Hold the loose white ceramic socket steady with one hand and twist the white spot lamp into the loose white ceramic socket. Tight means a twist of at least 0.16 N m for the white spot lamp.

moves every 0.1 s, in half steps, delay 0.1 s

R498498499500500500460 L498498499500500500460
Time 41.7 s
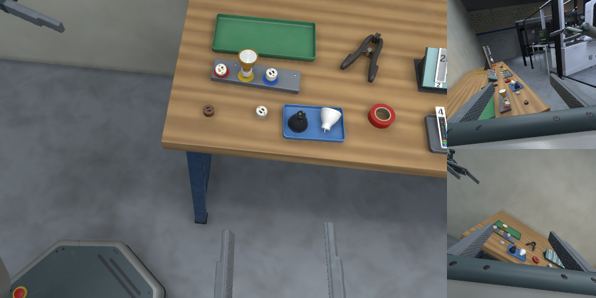C563 R519629286507507600592461496128e473668159 L432643404590507458457507410128e325691383

R504510511500500500460 L514506496502498501460
R515528531499500502460 L541520492500496503460
R530552554496504505476 L568538487499492507460
R543570570489508509500 L591550483499490510500
R550580580486512514500e577470521 L602556479501488511500
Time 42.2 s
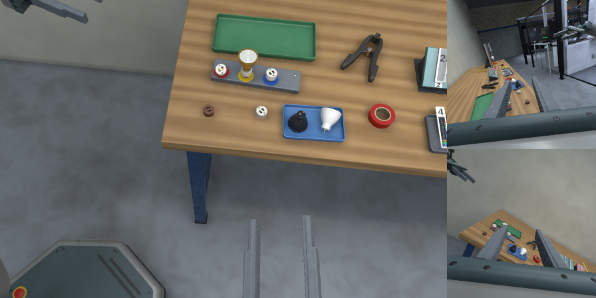C563 R521633290507507599592462496064e476668160 L437646403591508460459507409048e328692383

R552584584483516514500e585478536 L609558474501486511500
R555586586481516516500e582500554 L608560471501486511500
R558586586481516516500 L610562470501486511500
R559584585481516516500 L608562469502486513500e576528473
R561584586481516516500e549566610 L608562469501486514500
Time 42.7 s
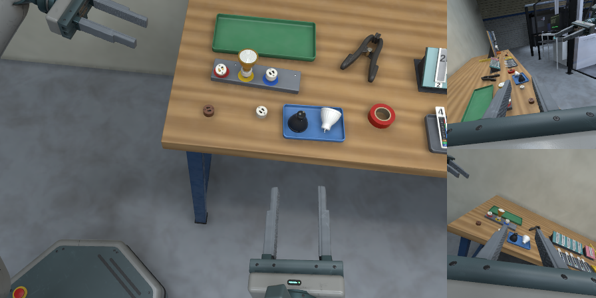C563 R534652309515521597595472491064e492666168 L462659397593517468467503406048e340696380

R560584587483516517500e526598640 L608560466501486511500
R558582589482516519500e506612663 L608562466500484513500
R557582590482516519500e495614679 L606562464501484511500
R556578592480518517500e483602693 L606562464501484514500
R556578595479518519500e475590705 L605564463501484514500
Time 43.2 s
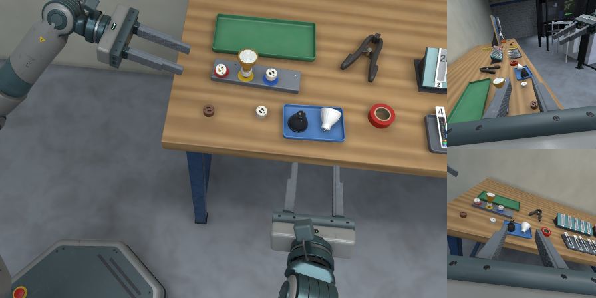C563 R547670327522534591597482483064e497684195 L485672390594525478477502403048e357702373

R556576595478518520500e468574717 L606562464501484514500
R553574598476520522500e466554726 L604562467501482517500
R548570601475522523500e463532729 L602562469501482517500
R539560599472524524500e464510724 L594558473501480517500
R526546593471524525500e469488713 L583552479501480517500
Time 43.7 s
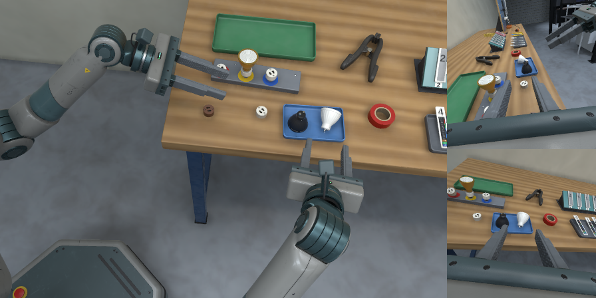C563 R559686347527551581596493473064e491699238 L507686383593535489488500401048e375704362

R513528571476520522500e476478664 L561538487501484514500
R503512542e487482599
R500504516
hold
R498498499498502499500
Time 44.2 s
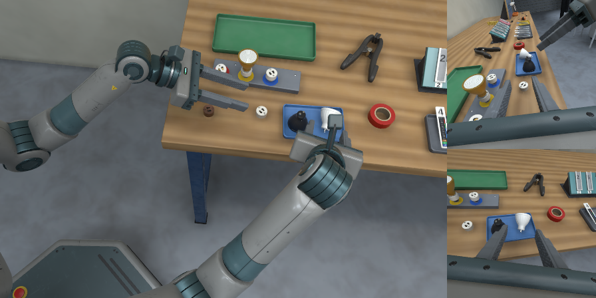C563 R561691359528564572593500464064e487696268 L517692381591542497496500400048e387704354

hold
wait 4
R497496497
L496496499
hold
hold
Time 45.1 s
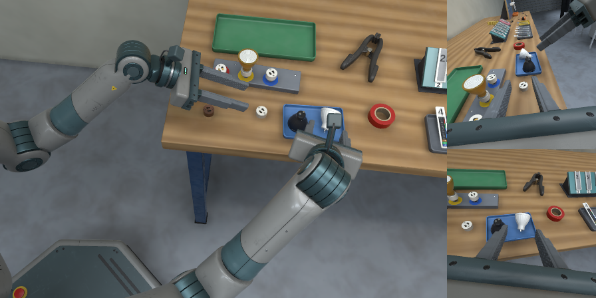C563 R561691359529564571593500463064e487696268 L517692381591542497496500400048e387704354

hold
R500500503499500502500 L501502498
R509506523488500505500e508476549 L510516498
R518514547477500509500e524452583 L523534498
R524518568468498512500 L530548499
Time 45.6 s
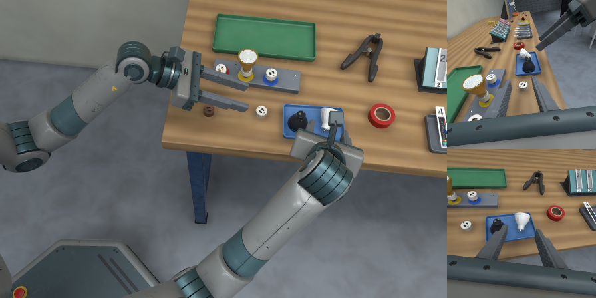C563 R562692359528566570593500463064e487696270 L517692381591542497496500400048e387704354

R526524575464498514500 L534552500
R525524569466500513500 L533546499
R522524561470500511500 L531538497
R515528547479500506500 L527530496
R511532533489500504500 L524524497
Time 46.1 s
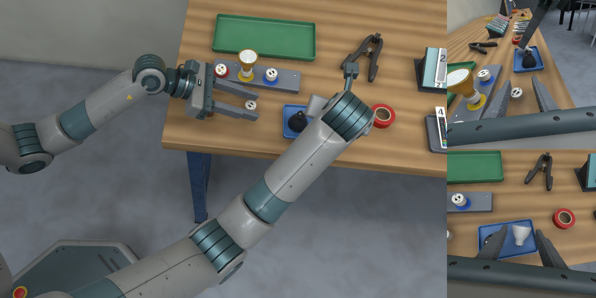C563 R567697374520582553593501464064e496681288 L524702381591542496496500400048e389704352

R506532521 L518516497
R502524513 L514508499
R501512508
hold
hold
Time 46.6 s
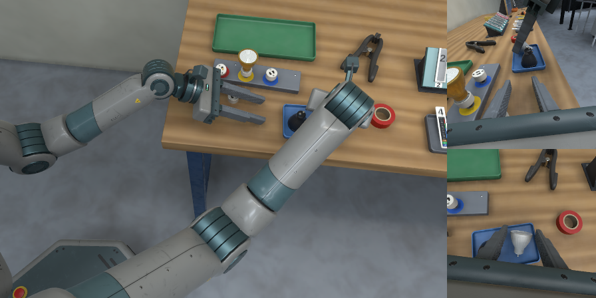C563 R569703379519585549593501464064e498676292 L528706380591542497496500400048e392703352

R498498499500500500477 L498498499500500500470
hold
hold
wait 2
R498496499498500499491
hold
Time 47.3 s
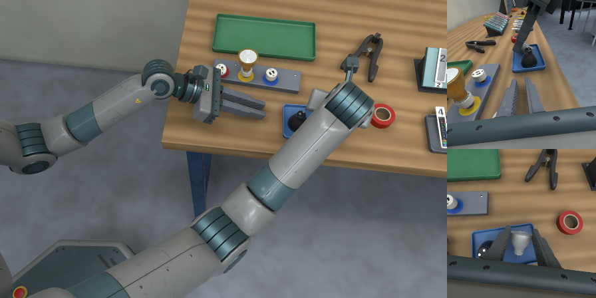C563 R569703379518585549593501464049e498676292 L528706380591542497496500400018e392703352

hold
hold
L482470500500498500530
L462444502500496500500
L436424504500492500500
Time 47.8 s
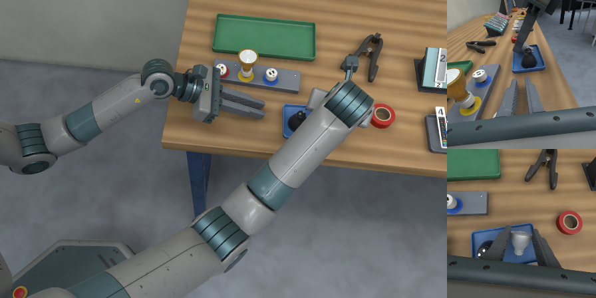C563 R570703379519585548593500464048e498676292 L527704380591542497497500400032e392703352

L417428505500488500500
L402446514500484500500
L396468527500482500500e440524478
L409498546500482500500e442520485
L432520555500484500500
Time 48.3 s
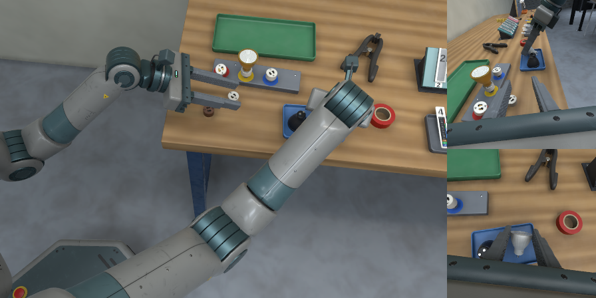C563 R569703379519585549593500464048e498676292 L510693383590542506506500400048e383706349

L460524547
L481516528500494500500
hold
hold
hold
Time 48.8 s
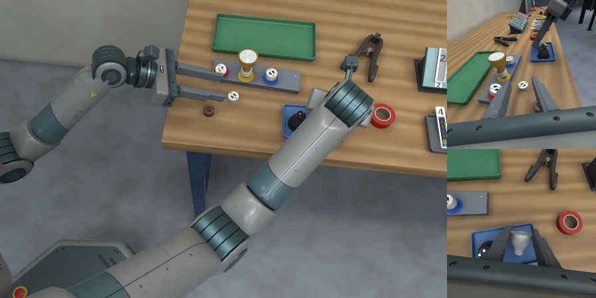C563 R570703379519585548593500464048e498676293 L503696391590543511512500401048e376708348

L513522500
L526542501
L537554503
L537544503
L530530502
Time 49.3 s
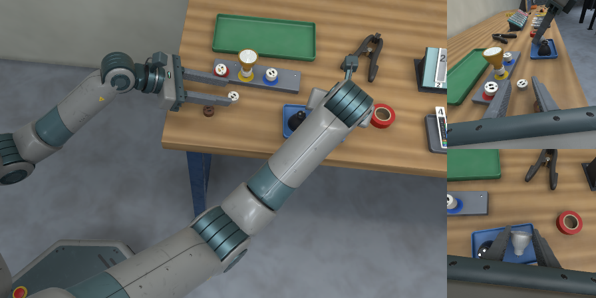C563 R569703379519585548593500464048e498676293 L507703391590543511512500401048e377708348

L521518503
hold
L504502501
hold
L498498499501500498470
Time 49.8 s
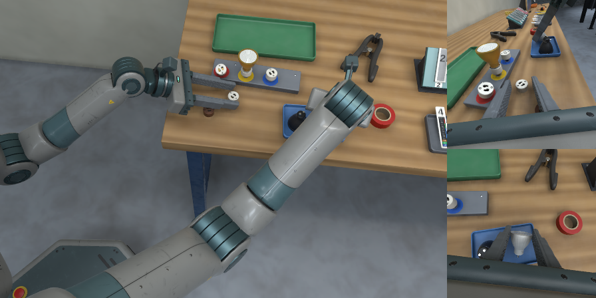C563 R569703379519585548593500464048e498676293 L511706391590543511512500401048e380708347

hold
hold
hold
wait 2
R493470499503498500500 L493482496
R487442500504494498500 L485468496501504498500
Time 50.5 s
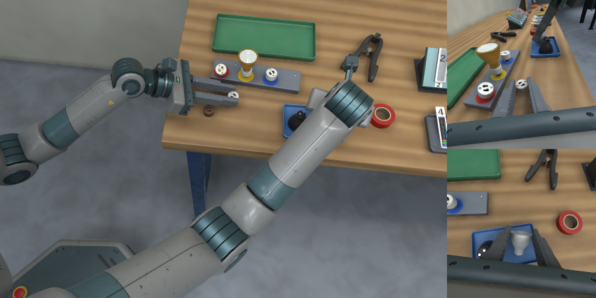C563 R569703379519585548593500464048e498676292 L511706391590542511512500401027e379708347

R475420502507482498500 L481456492507514495500
R462418502508468496500e520486496 L481454492513524490500
R449424504511458496500e521490491 L482454493519532487500
R440430506511454496500e516494490 L485456496521536484500
R430434506513454498500e510496495 L485458496521536484500
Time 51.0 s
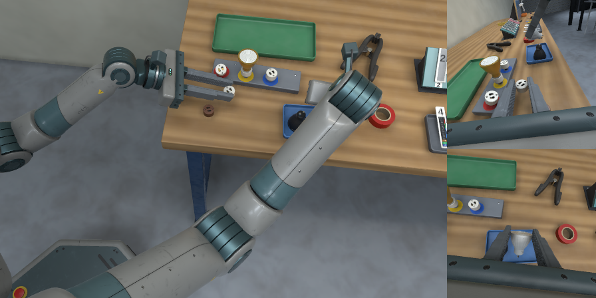C563 R563689380512582556598499481048e500675292 L508698390593537503500508400027e375707355

R421438506511454496500 L486460498523536483500
R413440507512454495500 L486460498521536481500
R406446509514454496500 L486462501521536484500
R400450510514452496500 L487464502521536484500
R396454508513452498500 L488466505521536484500
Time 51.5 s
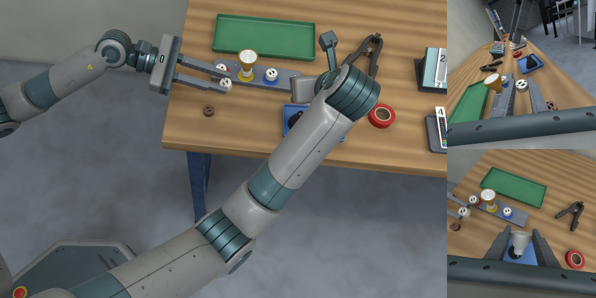C563 R547676382495577564599496512048e500675292 L506690390595527484477525406027e366701373

R393456509511452496500e504500495 L488468505521536484500
R389460510511454496500e520498480 L489468507521536484500
R389464510511454496500e533494468 L492470504521536484500
R390466509513454498500e537490466 L493472505521536484500
R390470509514452499500e537486469 L493472505521536484500
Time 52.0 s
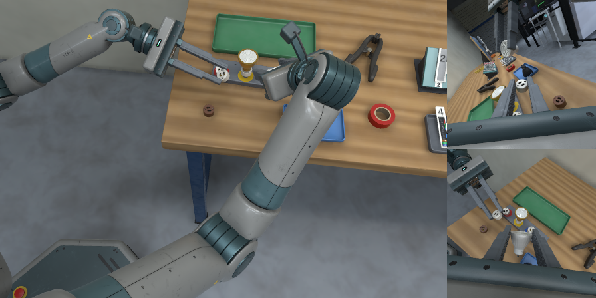C563 R527669384479573565591490540048e501676290 L504685392591521465459540418027e365693386

R392472510514452499500e539482473 L493474505521536484500
R393476509513452498500e533480483 L493474505523534485500
R397478510513452498500e517482501 L496474505523534485500
R403478509513454498500 L496476505523534485500
R407480510513454498500e500482521 L497478503521536484500
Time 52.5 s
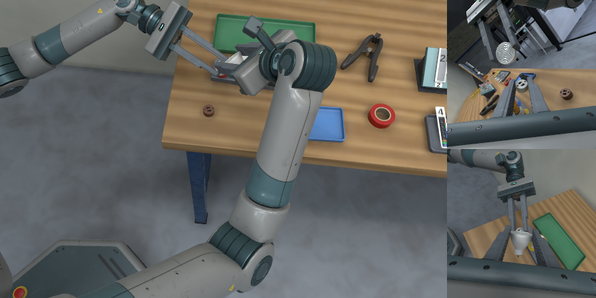C563 R503663387458567560570482569048e508673285 L503679393581518445446559440027e372687393

R416484510514454496500e509476518 L497480503521536484500
R424486509514454496500e509474521 L500480503521536484500
R437488509514454496500 L502482501523536485500
R444490507513454498500 L504482498523534485500
R455490509512454495500e507462535 L504482498523534485500
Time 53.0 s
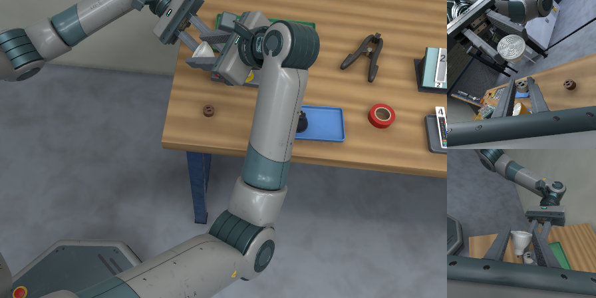C563 R487661389441564550543473586048e508669289 L503676394567519428441573465027e384678399

R467492508512454495500e517452530 L504482495523534485500
R481494507512454495500e521444531 L505482494523536485500
R496496505511458496500e521442528 L508484491523534485500
R515506504508470496500e524448518 L505488494516524490500
R527514505e520462507
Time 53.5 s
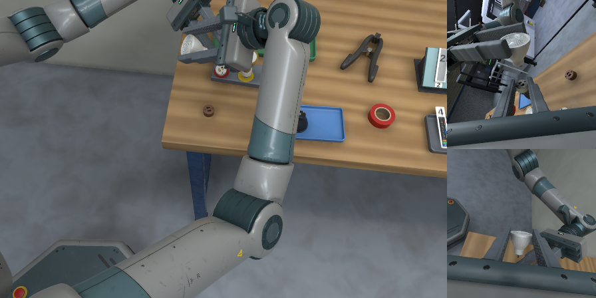C563 R482660391430562535516466593048e511660296 L504673394552524418444582489027e398666403

R531518503 L498496496
R526514501
R516508500
hold
hold
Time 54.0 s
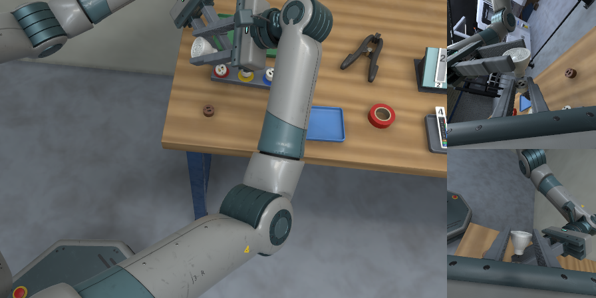C563 R487663392428562531509464593048e514655296 L504672393548526416445583495027e401663403

hold
hold
hold
hold
L498498496
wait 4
R503500500
R507502501
R510504501499500502500
R510504501
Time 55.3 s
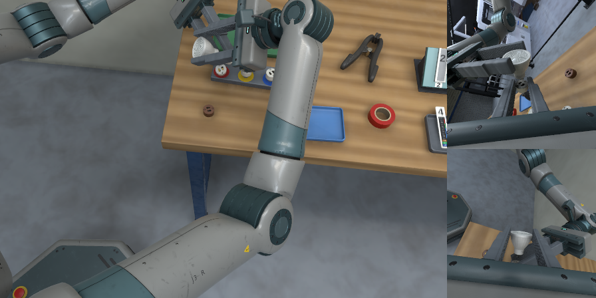C563 R488663393429563531509464593048e514655296 L504672393548526416445583495027e401663403

R510504501499502502500
R510504501499502502500
R510504501
R508504499
R508506499
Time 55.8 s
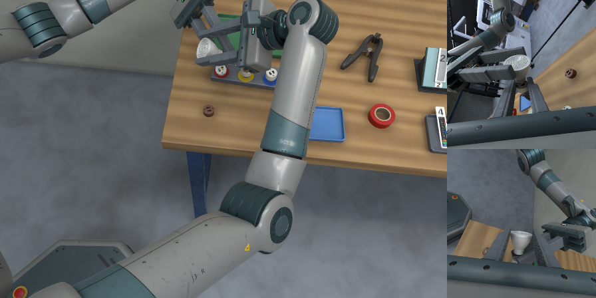C563 R490665393428562531510465593048e514654297 L504672393548526416445583495027e401663403

R508506499
R508506499
R508504499
R507504498
R507502498
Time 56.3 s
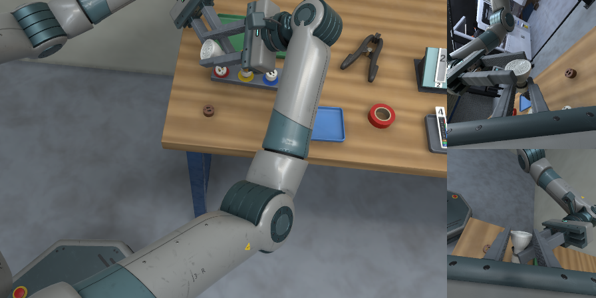C563 R492666394428562531510465593048e514654297 L504672393548526416445583495027e401663403

R507504498
R508504499
hold
L495494496500502497500
hold
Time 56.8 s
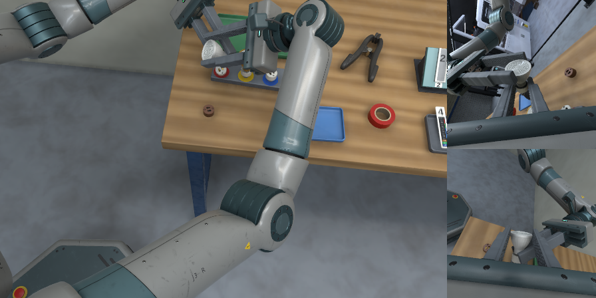C563 R493667394427561531510465593048e514653297 L505673393548527417445583495027e401663403

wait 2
R505500497491496498500
R505500497487492497500
R505500497494496498500 L494492495
R504500498507506501500
R505502497519514503500
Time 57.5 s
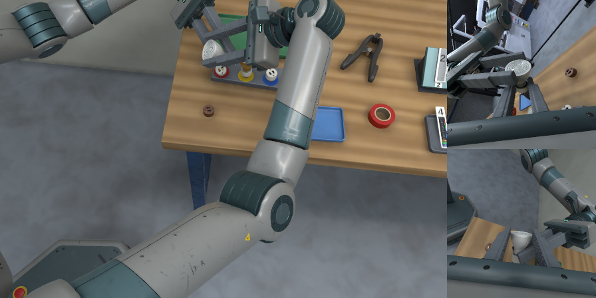C563 R493666394427563526506469595048e514650300 L505673394549526417445583494027e401663403

R507500498521516503500
R508502496508508499500
R507502498494498498500
R506502500490494497500
hold
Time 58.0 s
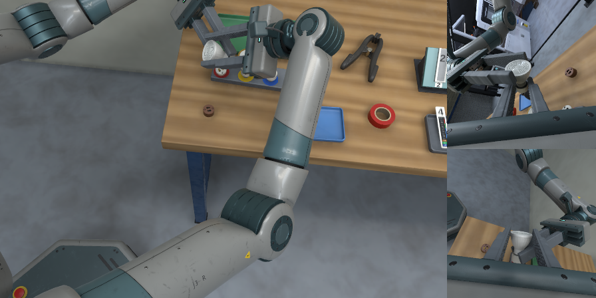C563 R493666394428559536513461591048e514656295 L505673393548527417445583495027e401663403

R506502500497500497500
hold
hold
hold
R506502500513510500500
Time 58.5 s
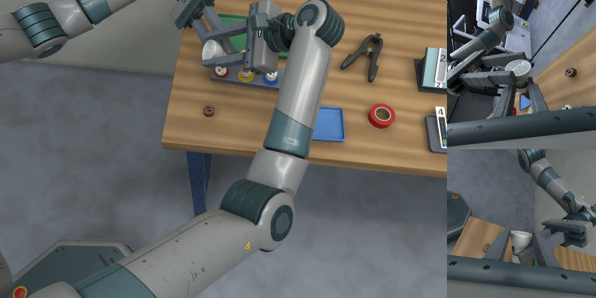C563 R493667394427561531510465593048e514653297 L505673393548527417445583495027e401663403

R504502498527520502500
R504500498539528504500
R503498497543530505500
R503496497542530507500
R501496498542530507500
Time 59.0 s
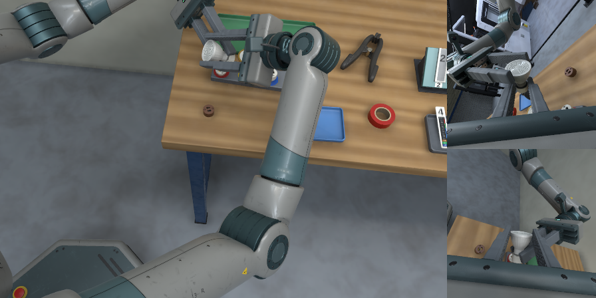C563 R493666394431553550521449584048e513665287 L505673393548527417445584495027e401663403

R502496501542530507500
R500496500542530507500
R501496498542530507500
R501496498542530507500
R503496500543530505500
